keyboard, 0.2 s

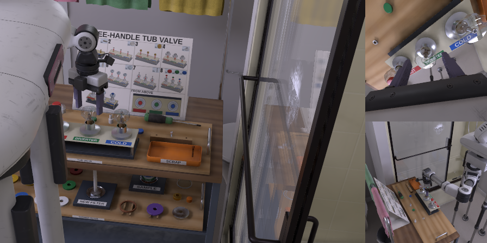R -241 702 1212, -1 100 0, 89 0 -46, 68. Base. Camera 1700, 3 52 85, 100 -7 0

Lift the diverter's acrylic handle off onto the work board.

> f14
